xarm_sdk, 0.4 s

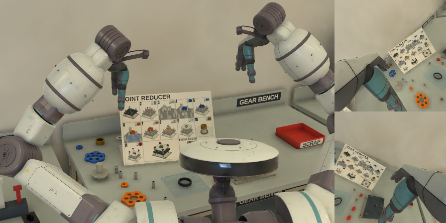R 720 -220 459, 0 0 -100, 100 0 0, 119, tips 21 -13 152, 30 130 154, 6 130 155. L 639 250 407, 0 0 -100, -100 0 0, 119, tips 21 14 152, 30 -130 154, 6 -130 154. Base. Camera -774 304 959, 91 -14 -39, -15 -99 2
right.set_servo_cartesian([719.9, -219.7, 458.7, 179.8, 0.2, 90.0])
right.set_gripper_position(850)
right.move_thumb(21.3, -13.5, 151.9)
right.move_index(30.0, 129.6, 153.6)
right.move_middle(5.7, 130.2, 154.5)
left.set_servo_cartesian([638.7, 249.8, 406.7, -179.9, -0.1, -90.0])
left.set_gripper_position(850)
left.move_thumb(21.4, 13.5, 151.9)
left.move_index(29.9, -129.6, 153.6)
left.move_middle(5.8, -130.1, 154.5)
base.move(0.0, 0.0, 0.0)

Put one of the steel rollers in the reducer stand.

right.set_servo_cartesian([719.7, -221.0, 458.8, 179.8, 0.1, 90.0])
left.set_servo_cartesian([638.4, 248.8, 407.2, -179.9, 0.0, -90.0])
base.move(44.4, -66.7, -0.1)
